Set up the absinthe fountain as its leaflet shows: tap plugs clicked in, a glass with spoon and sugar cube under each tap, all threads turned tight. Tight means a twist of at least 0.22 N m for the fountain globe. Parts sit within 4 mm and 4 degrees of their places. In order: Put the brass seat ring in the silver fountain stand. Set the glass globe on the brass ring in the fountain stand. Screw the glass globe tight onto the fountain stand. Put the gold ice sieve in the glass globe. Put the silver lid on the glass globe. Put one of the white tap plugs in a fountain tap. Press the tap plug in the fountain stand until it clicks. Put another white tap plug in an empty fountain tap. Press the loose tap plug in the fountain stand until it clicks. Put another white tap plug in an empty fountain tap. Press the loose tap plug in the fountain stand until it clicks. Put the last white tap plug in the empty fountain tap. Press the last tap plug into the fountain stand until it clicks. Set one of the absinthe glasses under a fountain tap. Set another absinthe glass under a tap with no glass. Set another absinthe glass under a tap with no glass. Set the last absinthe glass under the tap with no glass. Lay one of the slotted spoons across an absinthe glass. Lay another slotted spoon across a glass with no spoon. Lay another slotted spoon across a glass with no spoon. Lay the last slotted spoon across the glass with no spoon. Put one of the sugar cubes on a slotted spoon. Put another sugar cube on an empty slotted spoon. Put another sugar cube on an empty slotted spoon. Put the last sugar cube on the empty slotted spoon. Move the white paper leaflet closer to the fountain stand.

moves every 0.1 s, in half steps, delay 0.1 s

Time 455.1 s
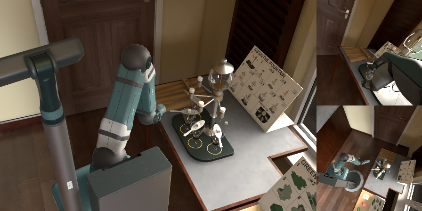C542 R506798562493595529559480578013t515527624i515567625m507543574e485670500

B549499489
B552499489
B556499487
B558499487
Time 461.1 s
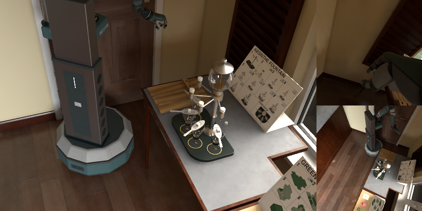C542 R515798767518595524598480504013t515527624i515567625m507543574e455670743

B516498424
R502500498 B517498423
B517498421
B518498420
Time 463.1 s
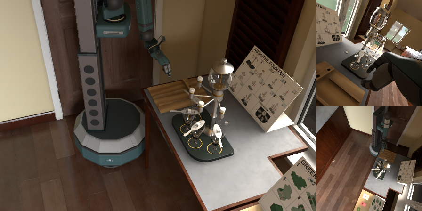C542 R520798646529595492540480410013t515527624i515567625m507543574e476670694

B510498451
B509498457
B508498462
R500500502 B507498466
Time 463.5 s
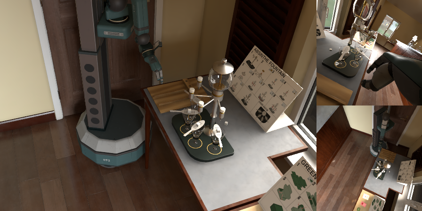C542 R511798633527595488526480405013t515527624i515567625m507543574e474670687

B505498472
B504498478
B503498482
R502500500 B502498487
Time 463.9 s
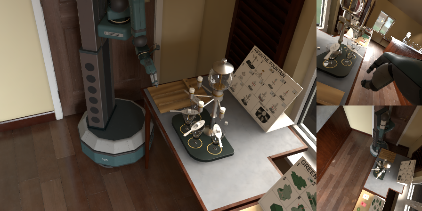C542 R504798627526595485517480404013t515527624i515567625m507543574e472670683

hold
hold
hold
R500502500 B500500500
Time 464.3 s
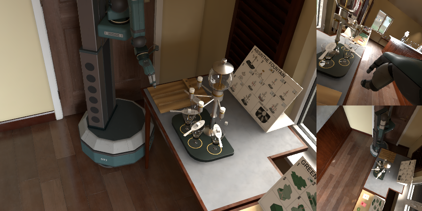C542 R503798625526595485516480403013t515527624i515567625m507543574e472670683

R500514500e500514500
R500532500e500532500
R500542500e500542500
R500542500e500542500
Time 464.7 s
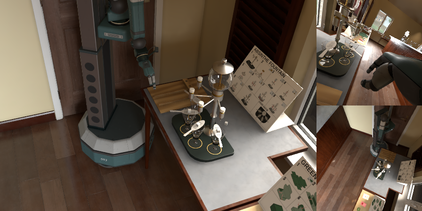C542 R503802625526595485516480403013t515527624i515567625m507543574e472673682

R500534500e499534504
R500518500e499520504
hold
hold
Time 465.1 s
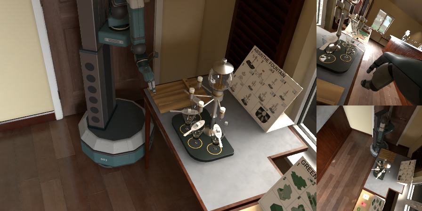C542 R503809625526595485516480403013t515527624i515567625m507543574e472681683

hold
hold
R520498501499492504500t500497500i500503500
R542496500498482510500
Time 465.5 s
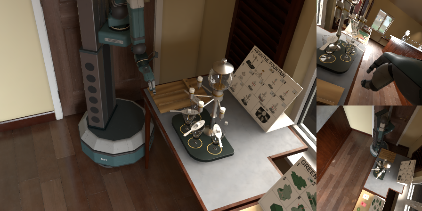C542 R503809625526595485516480403013t515527624i515567625m507543574e472680683

R565492502496470517500
R582486508495462521500
R599476515493456521500
R609470522491454522500
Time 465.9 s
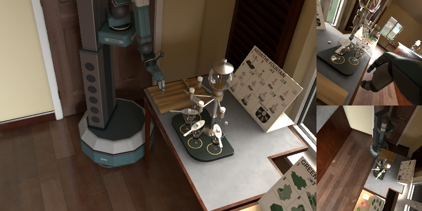C542 R515807626517598487538481409018t515524624i515570625m507543574e476680686

R605474523493456519500
R598482520493462517500
R593494512494466513500
R592506506494470513500
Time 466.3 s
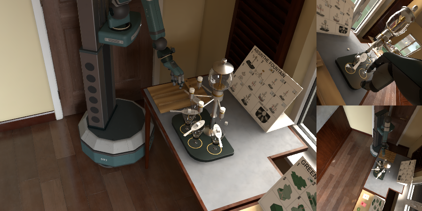C542 R537802630507598484567484428018t515524624i515570625m507543574e483679692

R601520497492470513500
R607534488492470513500
R610546477492472513500
R609552471490472512500
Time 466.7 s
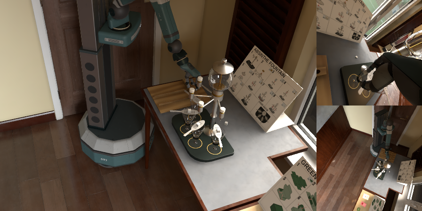C542 R557806629500598479583489446018t515524624i515570625m507543574e494687689

R606558466490474512500
R602562462489478510500
R597566461489480510500
R593566460491480509500
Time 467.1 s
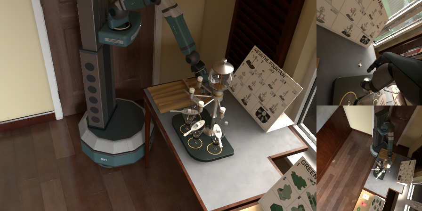C542 R580818621495596472593494464018t515524624i515570625m507543574e508705683

R585562461491482507500
R574556465491486505500
R556544471492490503500
R541532478494492503500
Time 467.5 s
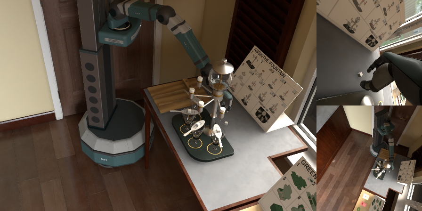C542 R599832613492594466597500477018t515524624i515570625m507543574e517730679

R523518488
hold
hold
hold
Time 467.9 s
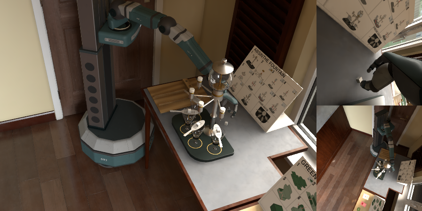C542 R604836610492593464598501481018t515524624i515570625m507543574e519742678

hold
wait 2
R498500498
hold
hold
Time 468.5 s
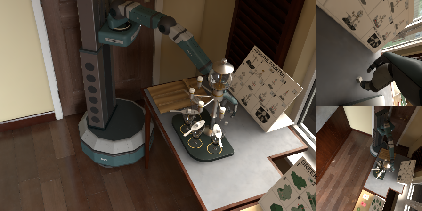C542 R604836610492593463598500480018t515524624i515570625m507543574e519742678

hold
R500508498
R499518494
R499526490500502500500
R498528488
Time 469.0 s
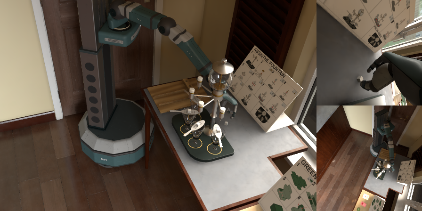C542 R604838609492593463598500480018t515524624i515570625m507543574e519744678

R499524490
R499518492
R497514494
R497512496500502498500
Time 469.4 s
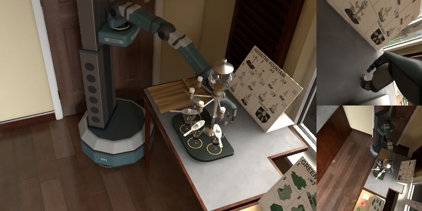C542 R604843607492593463598500479018t515524624i515570625m507543574e518751677

R499508496
R499506496500500500500
hold
hold
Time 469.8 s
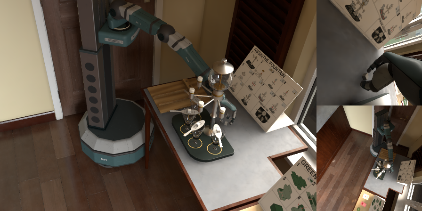C542 R603845606492593463598500479018t515524624i515570625m507543574e518754677

hold
Rt500505500i500495500
hold
Ri500495500
Rt500503500i500495500
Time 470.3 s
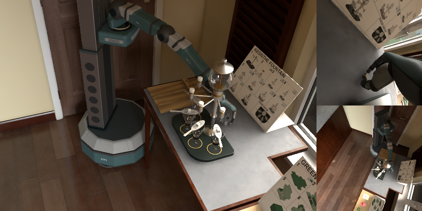C542 R603845606492593463598500479013t515527624i515567625m507543574e518754677

Rt500503500i500495500
Ri501495500
Rt500503500i501494500
Rt500503500i501495500
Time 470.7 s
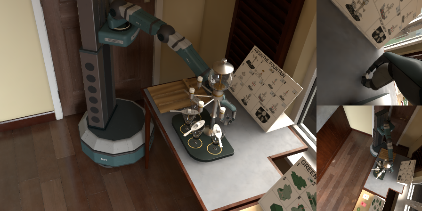C542 R603845606492593463598500479007t515530624i515561626m507543574e518754677

Rt500501500i500498500
Rt500503499i500496498
Rt501506498i501494497m500500497
Ri501494498
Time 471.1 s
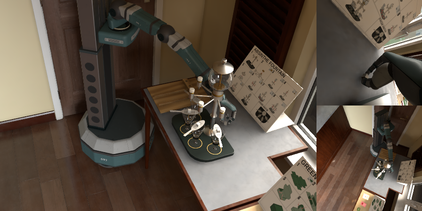C542 R603845606492593463598500479005t515531624i516558626m507543574e518754677

R500490500t501507499i501494499m500500497
R500474500m500500497
R497460505m500500497
R491452509m500500497
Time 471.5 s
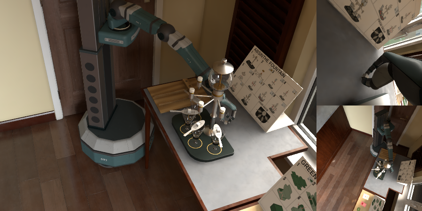C542 R603843606492593463598500479004t515532624i516558626m507543570e518751677

R481452519
R471452533m500500497
R457452547
R441452562500498502500
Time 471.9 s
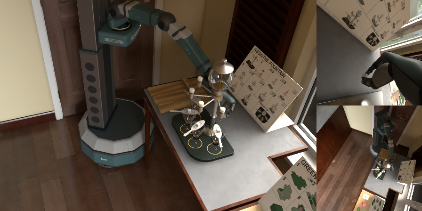C542 R599833610493593463598499479004t515532624i516558626m507544567e517733678

R430452573i501494498m500501498
R423454580500498502500
R422458585502498502500
R422458585502496502500
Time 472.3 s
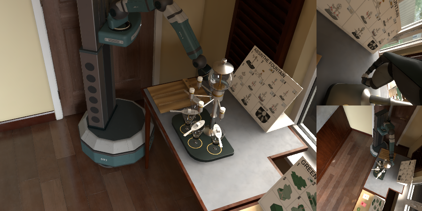C542 R585822625494592463598499481004t515532625i516558626m507544565e511708684

R421460583
R421460583502496502500
R425460578
R432464571500496502500
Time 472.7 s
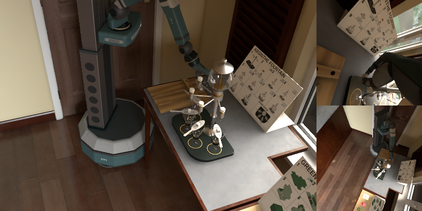C542 R567813644495593463599499483004t515532625i516558626m507545564e502690694

R444472559500496502500
R458478545
R474486528
hold
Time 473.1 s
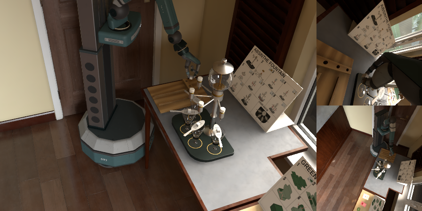C542 R555806657495593462599499486004t515532625i516558626m507545564e493679702

R498500502500500502500
hold
hold
B500500499
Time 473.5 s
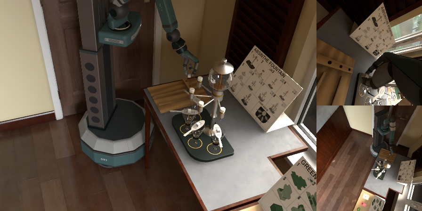C542 R553806658495593463599500486004t515532625i516558626m507545564e492678703

B500500496
B500500490
B500500484
R500500500500500500500 B500500480
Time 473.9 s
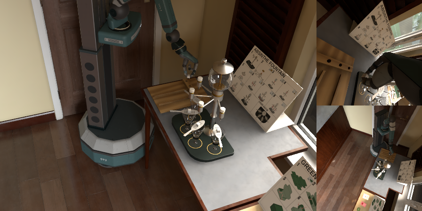C542 R552806656494593463599500484004t515532625i516558626m507545564e491678702

R500500498 B500500475
B500500470
B500500466
B500500461
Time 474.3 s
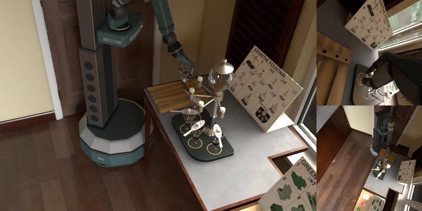C542 R545806647491593463597500476004t515532625i516558626m507545564e489678698

B500500456
B500500452
B500500449
B500500444
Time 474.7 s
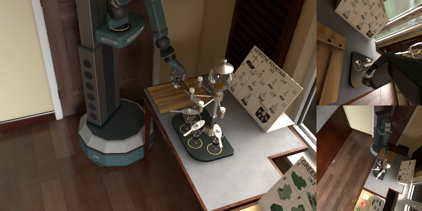C542 R532806633486593465593500463004t515532625i516558626m507545564e484678691

B500500440
R498500498 B500500437
B500500433
B500500430
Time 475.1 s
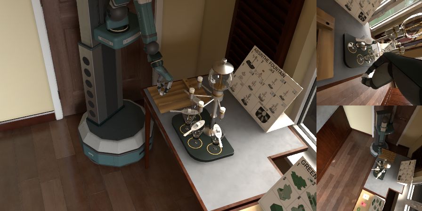C542 R512806617480593468584500446004t515532625i516558626m507545564e475678684

B500500427
B500500425
B500500423
B499500421
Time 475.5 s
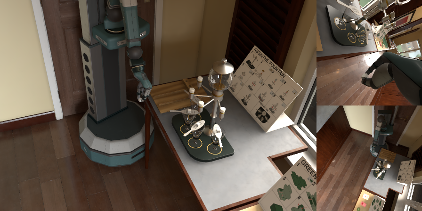C542 R483806603473593474570500429004t515532625i516558626m507545564e463678676

B499500419
B500500417
B500500416
B500500415
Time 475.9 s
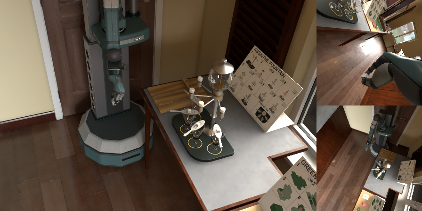C542 R449806596467593481550500414004t515532625i516558626m507545564e448678672

B500500414
R498500500 B500500414
B500500414
B500500414
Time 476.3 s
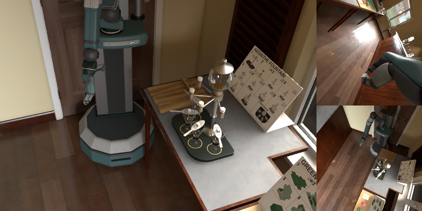C542 R413806597464593490526500403004t515532625i516558626m507545564e432678671

B500500415
B500500416
B500500418
B500500418
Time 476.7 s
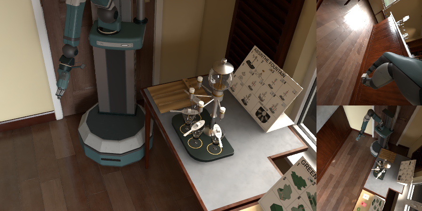C542 R379806608462593500500500400004t515532625i516558626m507545564e416678674

B500500420
B500500423
B500500425
B499500427
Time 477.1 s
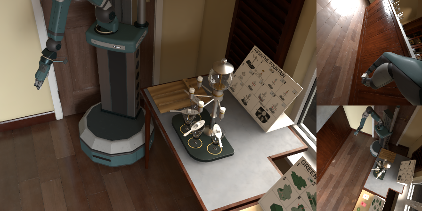C542 R350806625463593509476500403004t515532625i516558626m507545564e402678681

B499500431
B500500434
B500500437
R500500500 B500500440
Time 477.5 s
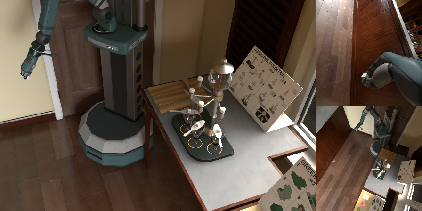C542 R329806646466593516457500410004t515532625i516558626m507545564e391678690

B500500444
B500500449
B500500453
R500500500 B500500457
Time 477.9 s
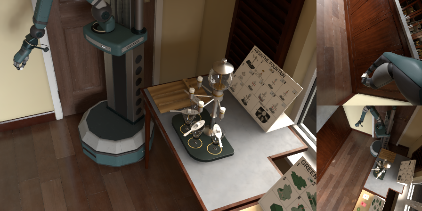C542 R316806665469593522442500418004t515532625i516558626m507545564e385678698

B500500462
B500500466
Rt502507498i501495499 B500500471
R500500500 B500500476
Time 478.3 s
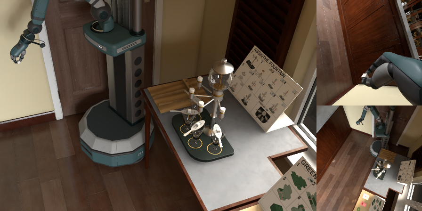C542 R309806679472593525433500425004t515532625i516558626m507545564e381678705

B500500481
B500500486
R502500498 B500500491
hold
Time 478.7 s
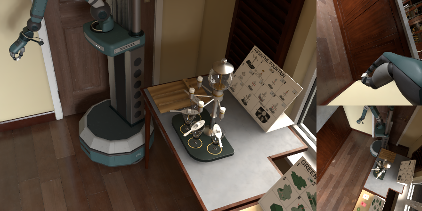C542 R307806686473593526430500429004t516533624i516559626m507545564e379678708

B502500502
Rt500506498i500493497 B507500510
R498500500 B513500519
B519500528
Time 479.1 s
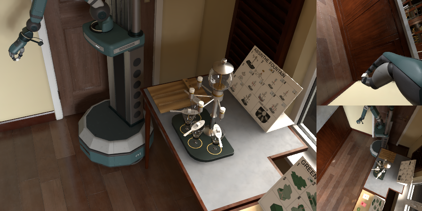C542 R306806683473593526431500428004t516532624i516558626m507545564e378678707

R500500498 B524501535
B530501543
R500500498 B535501549
B539502556
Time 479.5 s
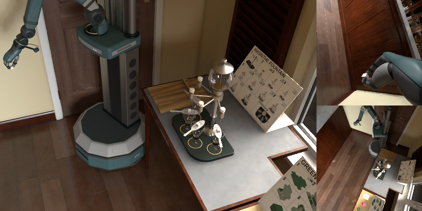C542 R304805660470593523439500421004t516532624i516558625m507545564e374678695

B543502563
R502500498 B547503566
B550503571
B553504575
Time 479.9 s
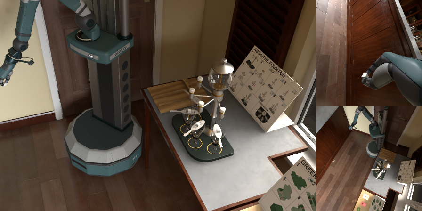C542 R307806622466593516456500410004t516532624i516558625m507545564e369678671

B555504578
B557504579
B557504580
B558505582
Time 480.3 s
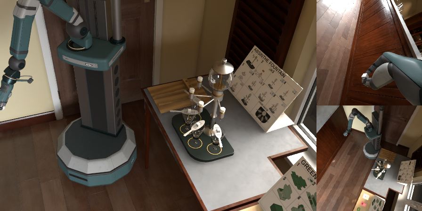C542 R320806577464593508478500402004t516532624i516558625m507545564e369678639

B558505581
B557504578
B555504576
B553504575
